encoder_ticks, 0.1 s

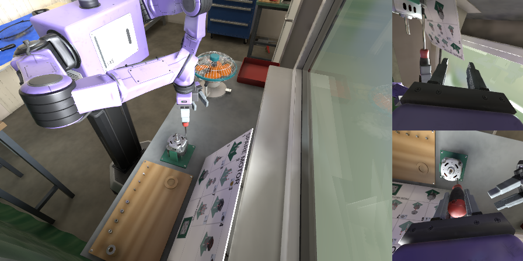R joints 102 31 77 107 -52 -97 75, 446 -60 226, 0 0 -100, -47 88 0, 33. L joints 112 -6 8 128 -70 122 -54, 444 68 174, 80 -60 -6, 60 80 -1, 46. Torso joints 828. Base. Camera 721 -513 755, -29 58 -76, 89 46 1
3213,2400,2922,3267,1452,950,2905,33,3320,1981,2140,3507,1250,3438,1432,46,828,0,0,2048

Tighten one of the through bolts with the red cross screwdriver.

3281,2386,2850,3268,1472,1019,3285,0,3323,1981,2140,3508,1252,3435,1436,46,827,0,0,2048
